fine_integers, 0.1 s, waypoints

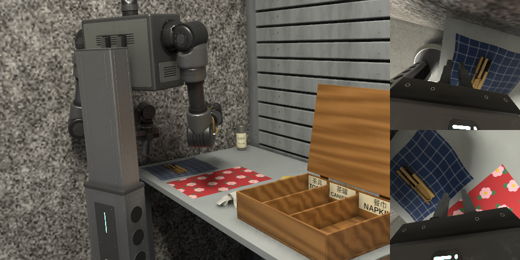R 425 -41 109, 28 18 -94, 58 -81 2, 30. L 311 211 97, 6 13 -99, 90 -43 0, 16. Base. Camera -1255 -1230 639, 79 58 -21, 58 -81 -6
42487,-4132,10879,-28672,-9285,-5060,2995,31090,21141,9666,-25882,-16345,-1802,1595,0,0,0

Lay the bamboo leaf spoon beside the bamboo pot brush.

44175,-8659,11678,-29761,-5939,-5736,2995,31129,21135,9642,-25877,-16342,-1807,1594,-5,0,2
